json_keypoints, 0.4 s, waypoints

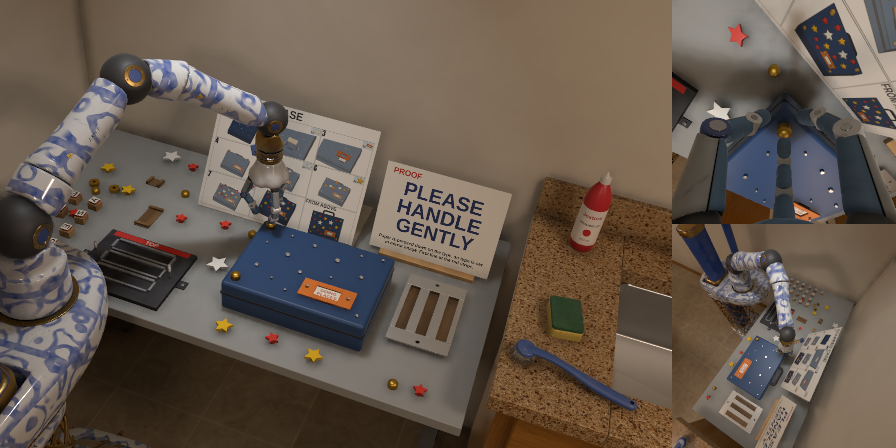R 534 -302 114, -1 0 -100, 17 -99 0, 37, tips 0 -26 147, 22 13 147, -24 14 148. Base. Camera -787 -722 1215, 76 15 -63, 26 -96 9
{"arm": {"points": [535.0, -301.8, 234.4, 529.4, -273.6, 114.4, 538.9, -329.9, 114.3], "thumb": [0.0, -26.2, 146.7], "index": [22.4, 12.6, 147.1], "middle": [-23.9, 13.8, 148.2]}, "base": [0.0, 0.0, 0.000]}

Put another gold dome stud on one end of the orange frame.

{"arm": {"points": [556.2, -263.8, 215.5, 563.6, -234.8, 95.7, 548.5, -291.1, 95.3], "thumb": [0.0, -27.1, 146.7], "index": [23.6, 13.0, 147.1], "middle": [-23.6, 14.1, 146.8]}, "base": [-0.1, 0.0, -0.001]}
